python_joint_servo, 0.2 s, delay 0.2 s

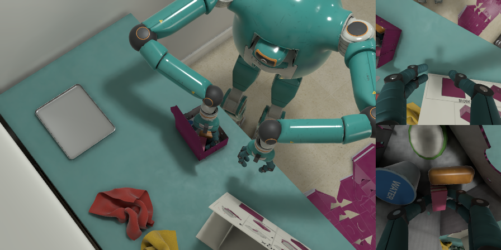R joints 91 55 -79 116 61 -75 -20, 487 -105 30, 32 5 -95, -27 96 -5, 27, tips 0 -22 145, 12 22 146, -12 22 146. L joints 110 52 -83 96 94 -81 -27, 527 95 134, 9 -1 -100, 7 100 0, 40, tips 0 29 145, 12 -28 147, -12 -28 146. Torso joints 436. Base. Camera 1135 68 1624, -39 -14 -91, -42 91 4
right.servo_j([1.580, 0.960, -1.376, 2.031, 1.063, -1.317, -0.351])
right.gripper.move(0.027)
right.move_thumb(0.000, -0.022, 0.145)
right.move_index(0.012, 0.022, 0.146)
right.move_middle(-0.012, 0.022, 0.146)
left.servo_j([1.927, 0.907, -1.448, 1.668, 1.645, -1.407, -0.467])
left.gripper.move(0.040)
left.move_thumb(0.000, 0.029, 0.145)
left.move_index(0.012, -0.028, 0.147)
left.move_middle(-0.012, -0.028, 0.146)
torso.move(0.436)
base.move(0.000, 0.000, 0.000)

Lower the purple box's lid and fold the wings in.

right.servo_j([1.584, 0.962, -1.372, 2.035, 1.070, -1.321, -0.352])
right.gripper.move(0.036)
right.move_thumb(0.000, -0.027, 0.145)
right.move_index(0.012, 0.025, 0.146)
right.move_middle(-0.012, 0.026, 0.146)
left.move_thumb(0.000, 0.029, 0.146)
left.move_middle(-0.012, -0.028, 0.147)
